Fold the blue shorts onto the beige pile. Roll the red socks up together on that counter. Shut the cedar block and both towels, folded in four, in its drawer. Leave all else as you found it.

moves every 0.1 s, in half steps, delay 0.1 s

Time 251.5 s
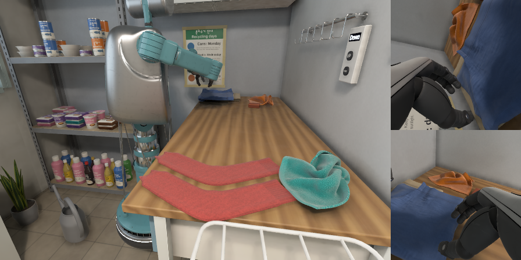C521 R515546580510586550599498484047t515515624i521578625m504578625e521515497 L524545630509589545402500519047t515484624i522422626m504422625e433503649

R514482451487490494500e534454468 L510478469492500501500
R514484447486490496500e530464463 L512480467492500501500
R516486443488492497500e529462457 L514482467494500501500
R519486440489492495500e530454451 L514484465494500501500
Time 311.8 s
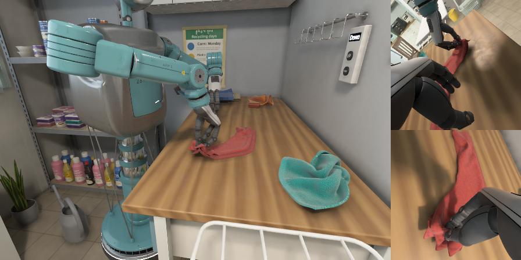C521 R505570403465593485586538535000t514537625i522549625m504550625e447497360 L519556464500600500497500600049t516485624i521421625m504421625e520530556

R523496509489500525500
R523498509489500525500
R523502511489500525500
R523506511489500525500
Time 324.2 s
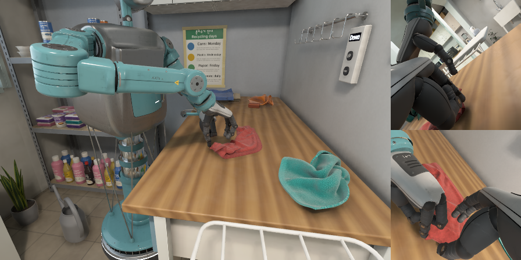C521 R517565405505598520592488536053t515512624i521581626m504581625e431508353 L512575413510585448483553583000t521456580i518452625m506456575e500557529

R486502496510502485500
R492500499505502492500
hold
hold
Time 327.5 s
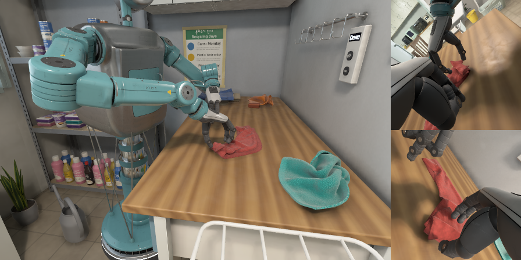C521 R519572407515599506591484538047t515516624i521578625m504579625e431515355 L518564445502599487484513598000t521456580i518452625m506456575e516542544

R500520500 L509500505
R500518500
R500512500 L502500500
R500506500
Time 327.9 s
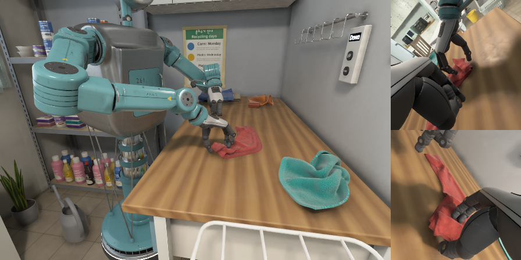C521 R519576407515599507591484538048t515515624i521578625m504579625e431517356 L520564445502599487484513598000t521456580i518452625m506456575e516541544

hold
hold
Rt500505500i500495500m500495500
R502500500500500498500m500489500
R504500500i500495500
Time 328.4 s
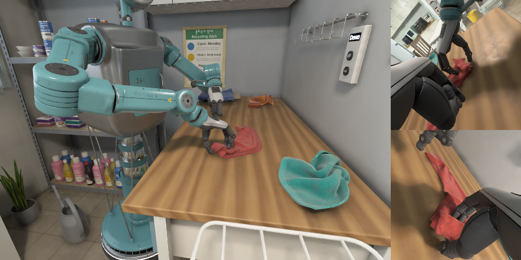C521 R519577407515599507591483538041t516518624i521575625m504575625e431517356 L520564445502599487484513598000t521456580i518452625m506456575e516541544

R504500502t500504500i500495500m500496500
R504498502500500498500i500495500m500498500
R504498502t500503500
R506500501500502498500t499503500
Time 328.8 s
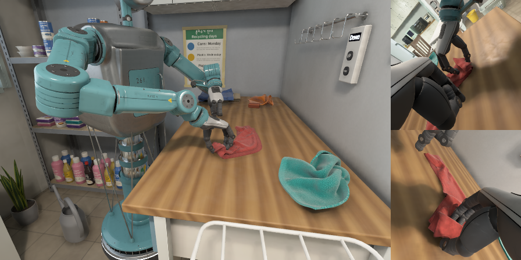C521 R520576408517598507591482538032t516522624i521569625m504569625e431517356 L520564445502599487484513598000t521456580i518452625m506456575e516541544

R506500501500502498500t499500500m500501500
R504500500500500498500t500506499i500495499m500498500
Rt500501500i501500500m500499500
R500500502t500505500i500497500
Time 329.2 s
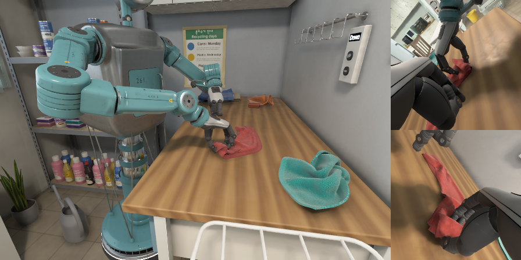C521 R521576408518598507591481537026t515525624i521566625m504568625e431518356 L520564445502599487484513598000t521456580i518452625m506456575e516541544

Rt501512498i500492498m500496499
R500500500t500500501i500501500m500501500
Rt500497501
hold
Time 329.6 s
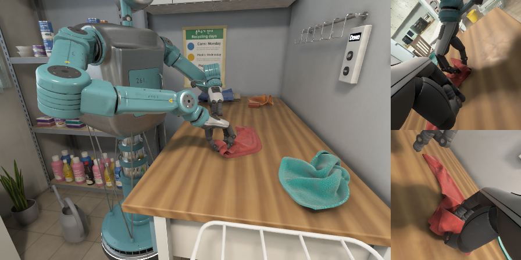C521 R521576408518598507591481538023t515528624i521566625m504568625e432518356 L520564445502599487484513598000t521456580i518452625m506456575e516541544

hold
Rt500499500
hold
Rt500506499i500496500m500496500
R502500500t500506500
R504500500i500496500m500496500
R504500502t500504500i500496500m500496500
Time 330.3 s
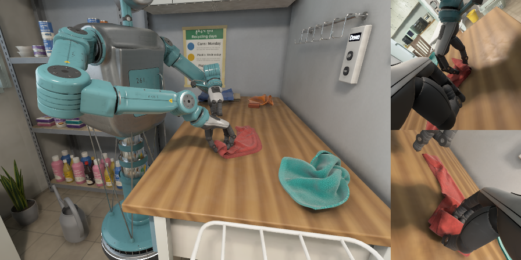C521 R521576408518598507591481538019t515530624i521564625m504565625e432518357 L520564445502599487484513598000t521456580i518452625m506456575e516541544

R504500502502500498500t500504500i500496500m500496500
R506500501i500496500m500496500
R506500501t500508498i500496499m500498499
R506498503t500501500i500499500m500498500
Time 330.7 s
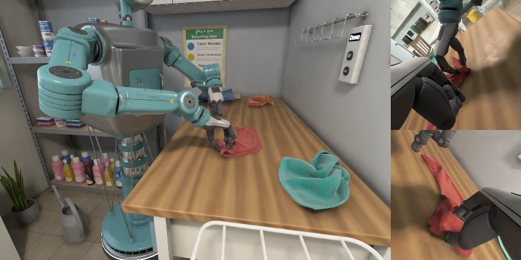C521 R522576408518598508591480537012t516533625i521560625m504561625e432518357 L520564445502599487484513598000t521456580i518452625m506456575e516541544

Rt500507498i500496499m500498499
R502500502t501513495i499491497m500495498
R502500500t500498500i500500501m500499500
R502500500i500502501m500500501
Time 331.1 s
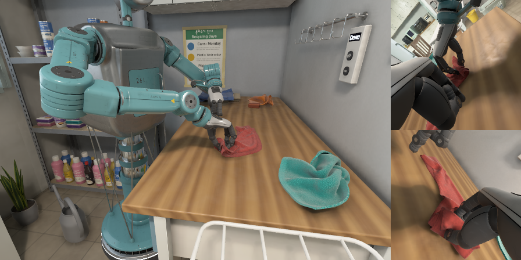C521 R523576409518598508591480537004t515539623i521557624m504559624e433518357 L520564445502599487484513598000t521456580i518452625m506456575e516541544

Rt499494502i500503501
hold
Rt500499501i500501500
Rt500501500
Ri500499500
hold
Rt500504500i500497500m500497500
R502500500497500506500t501508498i500496499m500498500e512488499
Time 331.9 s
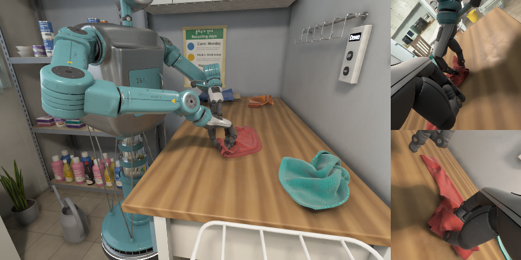C521 R523576409518598508591480537011t515533625i521559626m504560625e433518357 L520564445502599487484513598000t521456580i518452625m506456575e516541544

R504498502495500511500t500503500i500498500m500498500e524480503
R506496503492500519500
R506496503491500525500i500499500
R508496503489500527500m500499500
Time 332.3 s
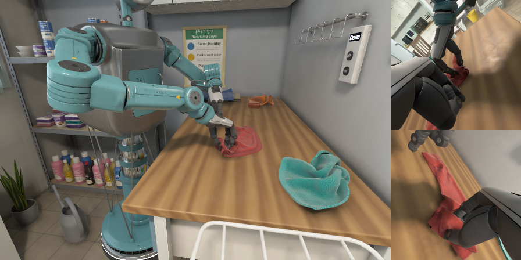C521 R524576409506600503592494538007t515535625i521558626m504558625e440513359 L520564445502599487484513598000t521456580i518452625m506456575e516541544

R508496503489500529500t500502499m500498500
R508494503489500529500
R508494503489500527500
R508496505489500527500t500502499i500499499
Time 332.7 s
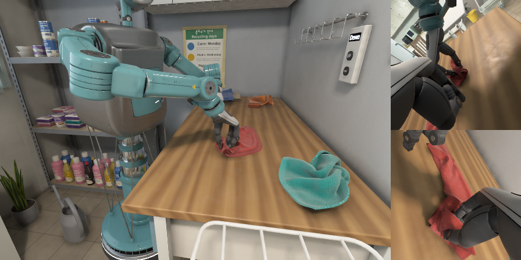C521 R524575409485599494591516538006t515536625i521557626m504557626e450509364 L520564445502599487484513598000t521456580i518452625m506456575e516541544

R508498505489500527500m499499499
R510496503487500527500
R510496503489500527500t500503499i500499500
R509496505489500527500
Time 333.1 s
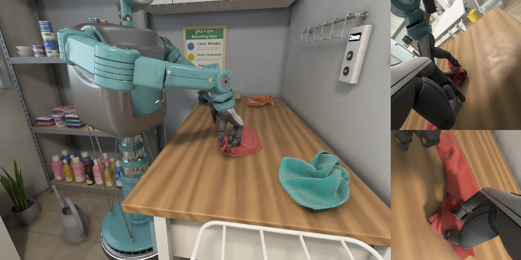C521 R525574410468594487587535536006t515536624i521557625m503556625e460506372 L520564445502599487484513598000t521456580i518452625m506456575e516541544

R509498505489500527500
R512498503489500527500m501500500
R512500503489500527500
R509500505489500527500
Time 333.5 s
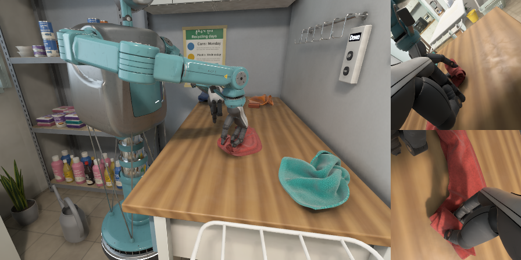C521 R527573410450584480578554532005t515536624i521557625m504557625e470505384 L520564445502599487484513598000t521456580i518452625m506456575e516541544

R509498505489500527500
R510498503490500521500t500503500
R506500503492500513500
hold
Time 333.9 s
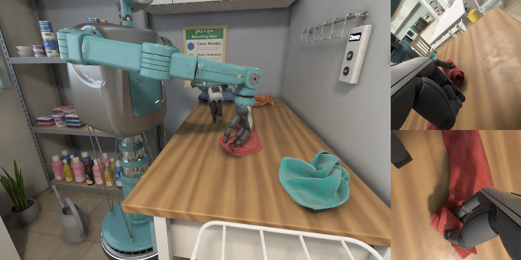C521 R528572411436572474566570527005t515537625i521557625m504557625e476506398 L520564445502599487484513598000t521456580i518452625m506456575e516541544

R500500500500500502500
hold
hold
Rt499502499
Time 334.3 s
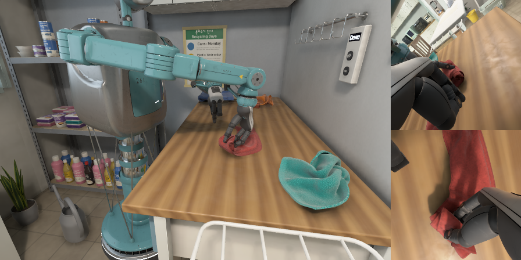C521 R528572411435571474566570527005t515537625i521557625m504557625e477506399 L520564445502599487484513598000t521456580i518452625m506456575e516541544

L504502502500498500500
L521504514496492500500
L539504527494484497500
L549504532494482497500
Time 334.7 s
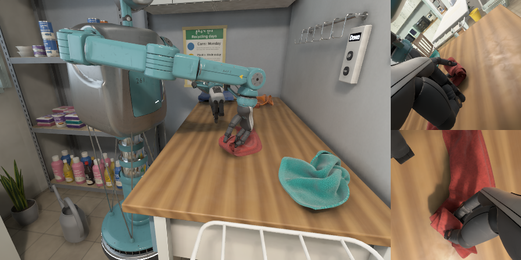C521 R528572411435571474566570527005t515537624i521557625m504557625e477506399 L524565448503599485478516596000t521456580i518452625m506456575e515541548

L547506529494482497500
L547506529492480497500
Rt500502499 L543508527494482499500
Ri500498500 L526504517496490500500
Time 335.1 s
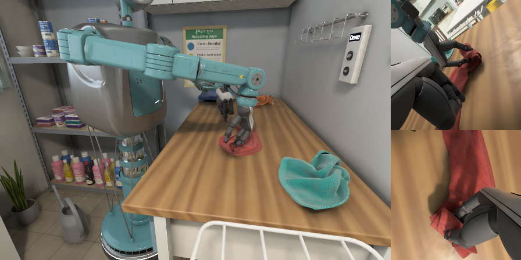C521 R528572411435571474566570527005t515537624i521557625m504557625e477506399 L534566454507598481465520592000t521456580i518452625m506456575e513541556

hold
Rt500502500
Ri500499500
hold
L500500500
Rm499499499
R498500498498500502500
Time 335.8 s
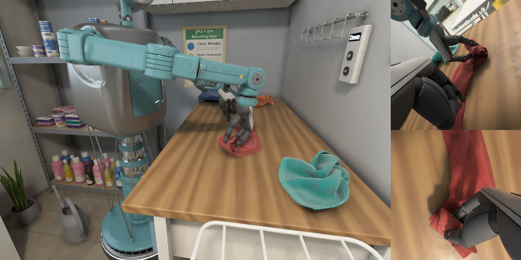C521 R528572411435571474566570527005t515537625i521557626m504557625e477506399 L535566455507598480464521591000t521456580i518452625m506456575e512541556

R494500497498500504500i500499499
R491500495497500508500t501502499m500499500
R485500494497500510500
R483502494495498511500m501499500
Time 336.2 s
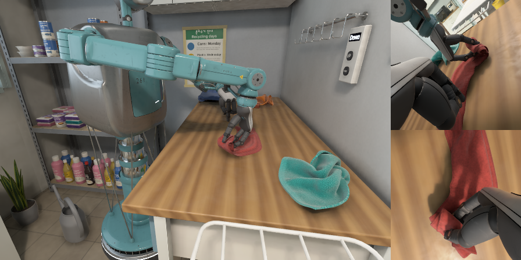C521 R526572410432567472562574526005t515537624i521557625m503557625e477506400 L535566455507598480464521591000t521456580i518452625m506456575e512541556

R481502492495498511500
R481502492495500511500
R481500492495500511500i499500500
R485500494497500510500
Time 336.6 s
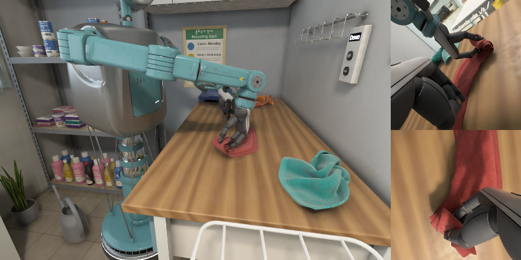C521 R522572408427560469556580523005t515536624i521557625m504557625e477507401 L535566455507598480464521591000t521456580i518452625m506456575e512541556

R489500495497500508500
R492502497
hold
hold
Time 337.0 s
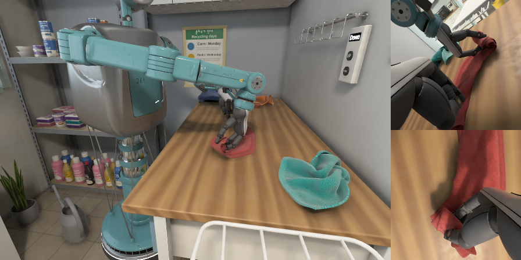C521 R520572408425557468553582522005t515537624i521557626m504557625e477508401 L535566455507598480464521591000t521456580i518452625m506456575e512541556

Ri501499500
Rt500503500
Rt500498500i501503499m500504500
R502498500503500494500t500495500i500506499m500507500
R504498500506500487500t500494500i500507499m500507500
R506496501508500479500i500504500m500503500
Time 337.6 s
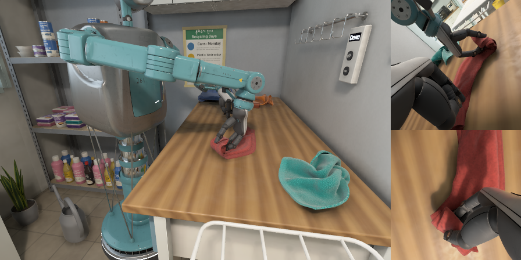C521 R521572408427561469557579524014t515533624i521562625m504563625e476507397 L535566455507598480464521591000t521456580i518452625m506456575e512541556

R508496503511502473500i500501501
R508496503513502471500
R508496503514500469500
R508496503512500469500
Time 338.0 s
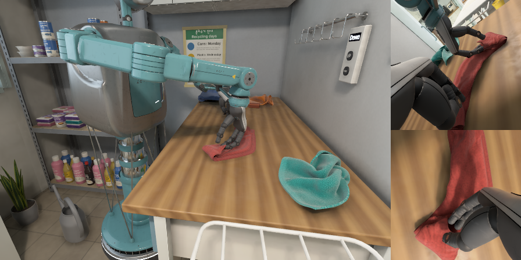C521 R523572409444580476573561530017t515531624i521563626m504563625e470506384 L535566455507598480464521591000t521456580i518452625m506456575e512541556

R508496503511500471500
R506498503511500477500
R504500502508500485500
R502500500
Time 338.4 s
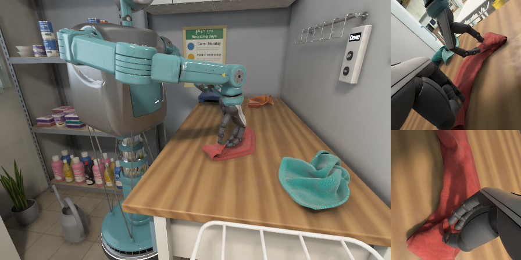C521 R525572409456588482581548534017t515531624i521563626m504563625e464506376 L535566455507598480464521591000t521456580i518452625m506456575e512541556

hold
R500500500500500500500
hold
R500498500500500498500t500497500i500503500m500503500
R502494502503500494500t500491500i500509500m500509500
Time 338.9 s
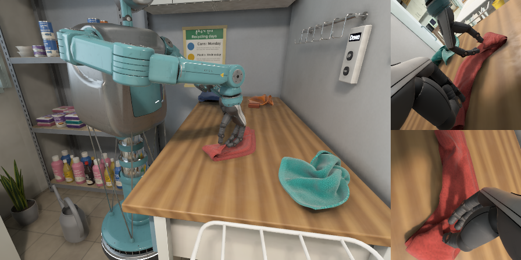C521 R525572409457588482582547534017t515531624i521563626m504563625e463506376 L535566455507598480464521591000t521456580i518452625m506456575e512541556

R504488502505500491500t500486500i500514500m500514500
R506482503506500487500t500483500i500517500m500517500
R504478502506500483500m500512500
R504478502508500481500
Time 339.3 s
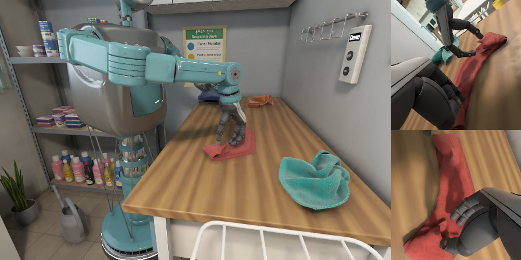C521 R526569410464592485585539535048t515516625i521579626m504579625e460505372 L535566455507598480464521591000t521456580i518452625m506456575e512541556

R500482500510502481500
R498488498510500479500
R494492497511500475500
R491494495511500471500
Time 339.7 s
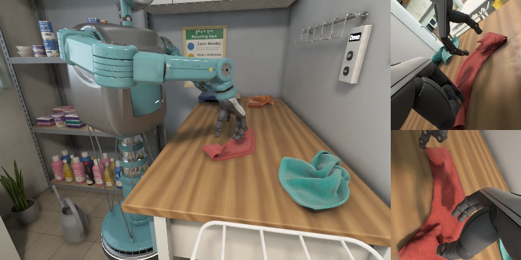C521 R526566410479597492590522537056t515511625i521583626m504583625e453507365 L535566455507598480464521591000t521456580i518452625m506456575e512541556

R487496494511500471500
R481498492511500471500
R481498492511500471500
R483500494511500477500
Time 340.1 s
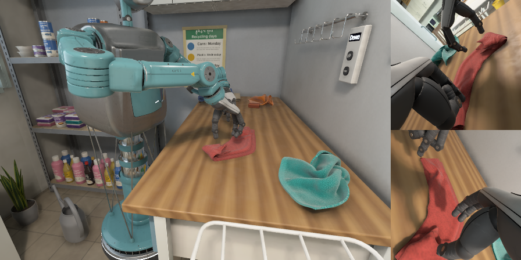C521 R524565409501600500592499538056t515511625i521583626m504583625e440511358 L535566455507598480464521591000t521456580i518452625m506456575e512541556

R487500494508500485500
R492500497503500492500
hold
hold
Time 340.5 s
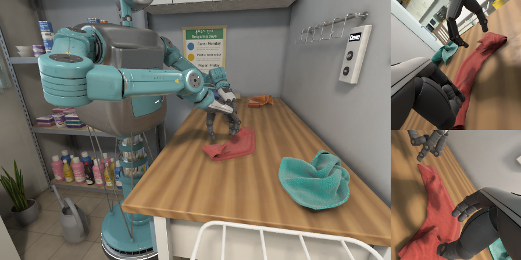C521 R522565409511599504592488538056t515511625i521583626m504583625e435512356 L535566455507598480464521591000t521456580i518452625m506456575e512541556

R500502500t500502500
R492504495500498498500t500508500i500494500m500494500
R483506490502496496500t500512500i500488500m500488500
R474508485502496496500t500506500
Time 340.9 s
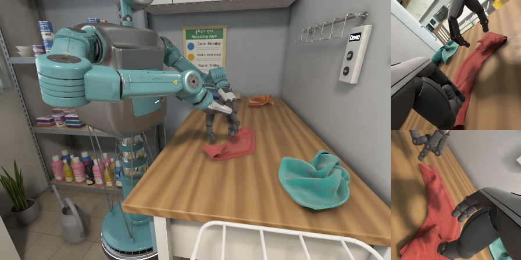C521 R521565408512599505591487539045t515517625i521578626m504578625e433512355 L535566455507598480464521591000t521456580i518452625m506456575e512541556

R468512482502494496500t500509498i500495499m500498499
R468514482503492494500t500500499i500498500m500499500
R472516483503492494500t500503500i500496500m500498500
R477516485503494494500t501513497i499488498m500493499
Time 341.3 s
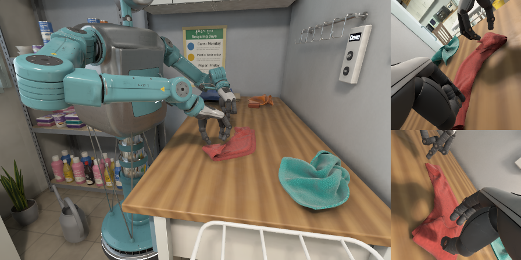C521 R514569404516598508588482544033t515523624i521570625m504572625e425513353 L535566455507598480464521591000t521456580i518452625m506456575e512541556

R481516490503494494500t500501501i500499500m500498500
R487516494503492494500
R491516495503492494500
R496518498
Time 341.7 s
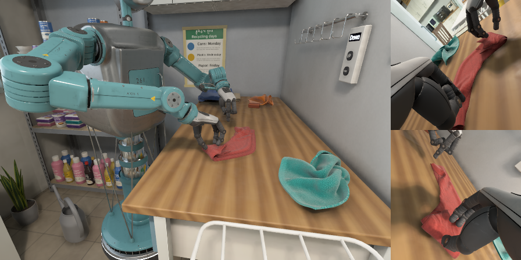C521 R511571402519598511585478547030t515525624i521569625m504570625e420513352 L535566455507598480464521591000t521456580i518452625m506456575e512541556

R500518500i500501500
R502518500
R502518500
R502516502
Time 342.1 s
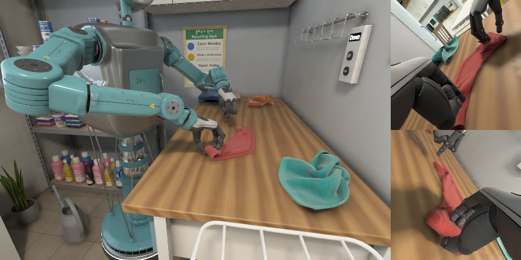C521 R511575402520597511585477548031t515524625i521570625m504570625e421515352 L535566455507598480464521591000t521456580i518452625m506456575e512541556

R504512502
hold
hold
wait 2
R500504500502500496500t500506500i500495500m500496500
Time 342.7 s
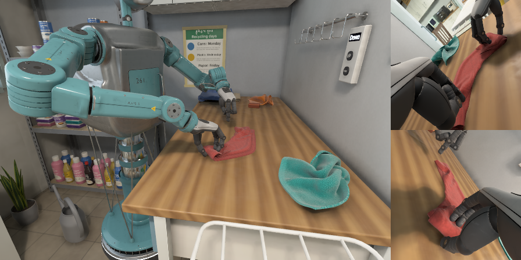C521 R512576403520597511585478548032t515523625i521570625m504570625e421516353 L535566455507598480464521591000t521456580i518452625m506456575e512541556

R502504500505500492500
R502506500507500491500i500495500m500496500
R502504500508500487500t500505500i500495500m500496500
R502506500508500485500t500504500i500495500m500496500
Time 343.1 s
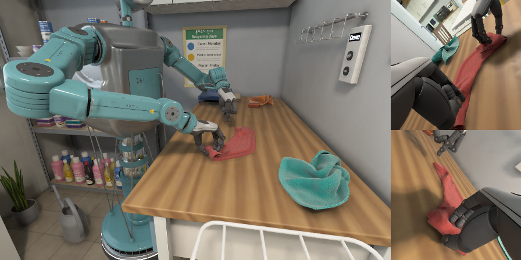C521 R512576403525596515584471547022t516529625i521565625m504566625e419517353 L535566455507598480464521591000t521456580i518452625m506456575e512541556

R502506502508500485500t500504500i500495500m500496500
R502506502510500485500t500504500i500495500m500495500
R502506502510500485500t500504500i500494500m500495500
R504506500508500485500t500504500i500494500m500495500
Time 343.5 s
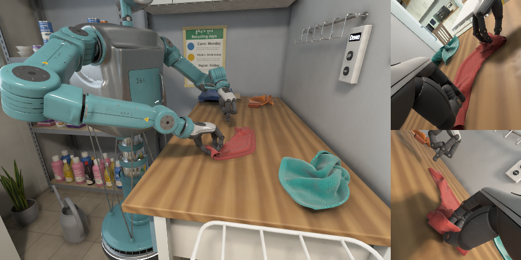C521 R513577404537591521579458544010t515535624i521559626m504561625e417518353 L535566455507598480464521591000t521456580i518452625m506456575e512541556

R504506500508500485500t500504500i500493500m500495500
R504506500508500485500t500504500i500493499m500495500
R502506500508500485500t500499500i500491499m500494500
R502506500507500489500i499493498m500493499
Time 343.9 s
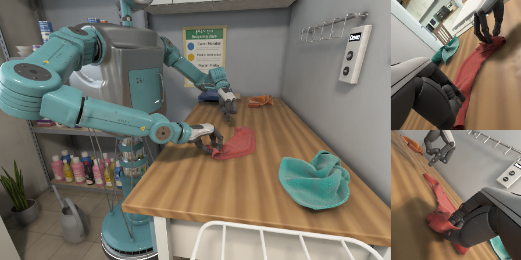C521 R514576404545585526574448542005t515536625i522556627m504558626e418516352 L535566455508598480464521591000t521456580i518452625m506456575e512541556

R502506500505500492500i499496499m500493499
Rt500501500m500492499
Rm500492499
R500508500500500500500t500508498i499492497m501495497
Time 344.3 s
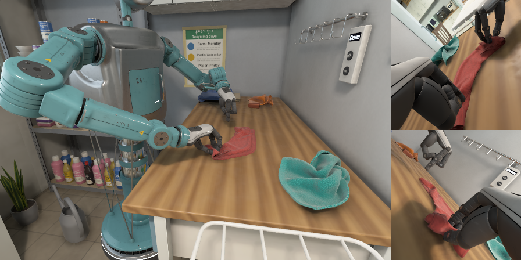C521 R514576404550582528572443540005t515534625i521555627m504553627e419515352 L535566455508598480464521591000t521456580i518452625m506456575e512541556

Rt502523492i498482493m501491494
Rt504535484i497474488m501487492
R502508500t505538481i498472486m501484491
hold
